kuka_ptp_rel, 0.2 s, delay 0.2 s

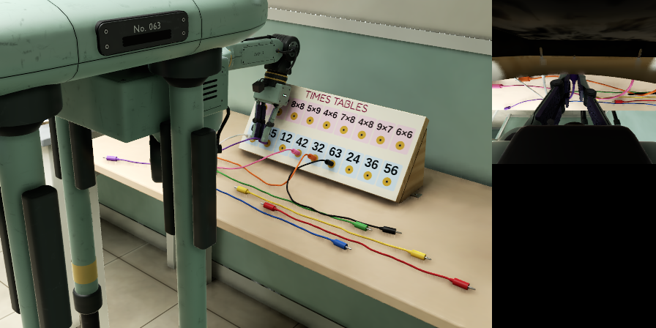R joints -47 99 100 52 -105 -107 -4, 774 246 84, -34 -1 -94, 1 -100 0, 13. Torso joints 614. Base. Camera -395 -631 636, 72 57 -40, 63 -77 3

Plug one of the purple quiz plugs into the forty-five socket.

PTP_REL {A1 0.72, A2 -0.22, A3 0.11, A4 -1.18, A5 0.21, A6 -0.06, A7 0.46}
GRIP(0.0)
